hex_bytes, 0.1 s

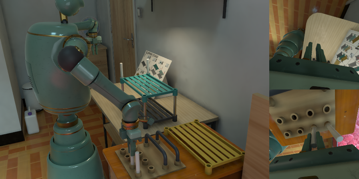R -40 623 909, -1 100 -1, 39 0 -92, 15. L -315 403 1875, 1 100 0, 92 -1 39, 14. Base. Camera 714, -2 35 94, 100 5 0

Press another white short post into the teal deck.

8037FE760800800800FFF800800800800800800E06800800800
